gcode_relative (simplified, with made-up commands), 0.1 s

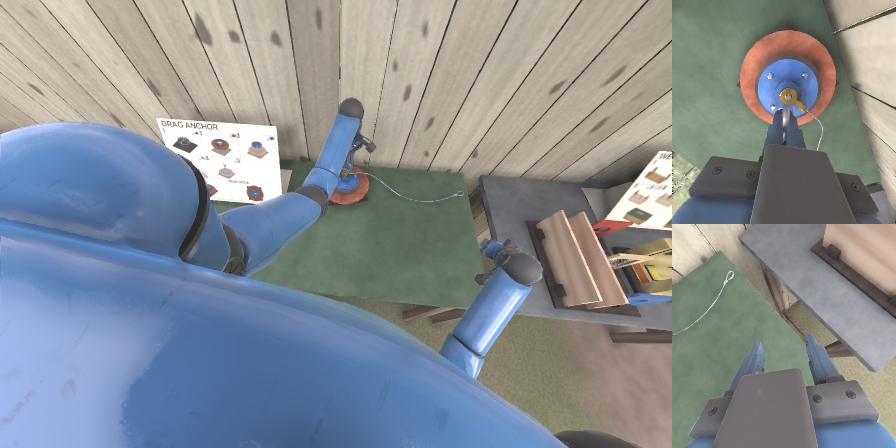R 565 -294 157, 64 -10 -76, -15 -99 0, 59. L 652 283 169, 0 0 -100, 95 -33 0, 8. Base. Camera 87 31 831, 41 22 -88, 47 -88 0

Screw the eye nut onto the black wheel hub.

T2 G91 G1 X1.6 Y3.3 Z-7.1 A-0.1 B0.1 C1.3 S0.0
